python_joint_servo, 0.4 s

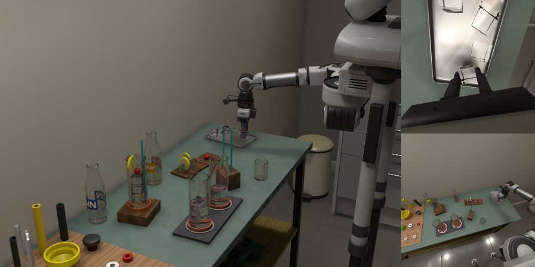R joints 80 94 -98 99 -87 81 4, 688 -264 880, 1 1 -100, 24 -97 -1, 33. Torso joints 652. Base. Camera -78 1536 1701, 44 -81 -39, -88 -47 -1
arm.servo_j([1.396, 1.640, -1.703, 1.730, -1.512, 1.418, 0.077])
arm.gripper.move(0.033)
torso.move(0.652)
base.move(0.000, 0.000, 0.000)

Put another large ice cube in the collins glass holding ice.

arm.servo_j([1.398, 1.651, -1.691, 1.732, -1.500, 1.427, 0.077])
arm.gripper.move(0.023)
